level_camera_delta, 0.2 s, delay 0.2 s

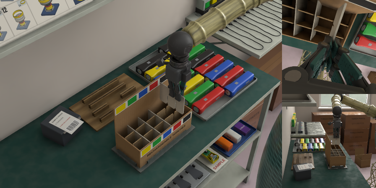R 123 1102 1157, 0 100 0, 70 0 71, 2. Base. Camera 2108, -1 69 72, 100 1 0

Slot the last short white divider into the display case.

R495511505500500500498 B500500500
